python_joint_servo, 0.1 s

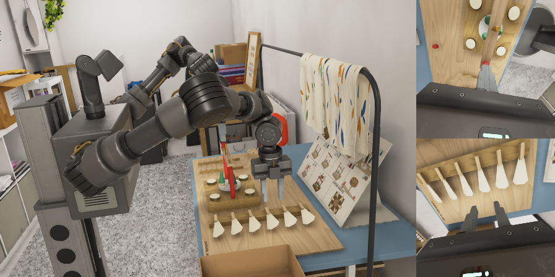R joints 122 19 -127 93 -63 29 -110, 568 -203 881, 0 0 -100, 100 0 0, 36. L joints 131 20 -112 111 -70 34 90, 468 144 965, 0 -1 -100, -100 -1 0, 0. Torso joints 571. Base. Camera 349 -1137 1407, 5 95 -32, 99 -8 -11
right.servo_j([2.125, 0.337, -2.209, 1.617, -1.108, 0.499, -1.914])
right.gripper.move(0.036)
left.servo_j([2.286, 0.351, -1.951, 1.933, -1.214, 0.586, 1.566])
left.gripper.move(0.000)
torso.move(0.571)
base.move(0.000, 0.000, 0.000)

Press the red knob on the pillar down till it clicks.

right.servo_j([2.124, 0.336, -2.209, 1.615, -1.108, 0.500, -1.915])
left.servo_j([2.269, 0.352, -1.954, 1.941, -1.207, 0.565, 1.574])
